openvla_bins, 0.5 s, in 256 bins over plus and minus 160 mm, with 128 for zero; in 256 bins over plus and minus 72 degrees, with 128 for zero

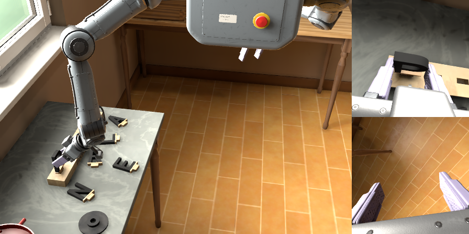R 347 -285 1920, -26 74 62, 80 -20 57, 94. L -439 156 1555, -71 46 53, 19 -60 78, 53. Base. Camera 1961, -1 -80 -60

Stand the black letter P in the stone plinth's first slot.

128 128 128 128 128 128 255 128 136 134 128 128 128 116 128 128 128
